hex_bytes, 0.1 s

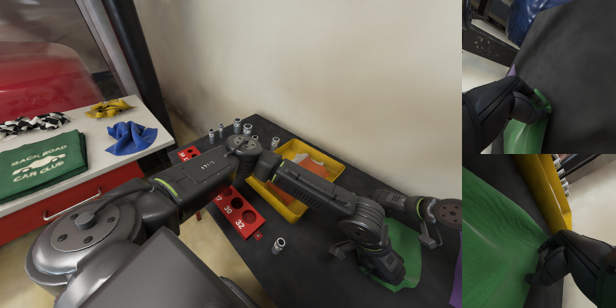R 488 502 255, 27 94 21, -62 0 78, 30, tips 12 10 105, 13 69 105, 6 36 63, -8 34 56, -18 33 50. L 358 495 85, 20 97 17, -63 0 78, 0, tips 11 -31 104, 14 -44 104, 6 -38 53, -9 -36 47, -18 -35 42. Base. Head 36 44. Camera 519, 0 69 72, 100 0 0

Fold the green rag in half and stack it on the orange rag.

810808809800800800A21800800800800800800800800800800800800800800800800800800800800800FEF800800800800800800800800800800800800800800800800800800800800
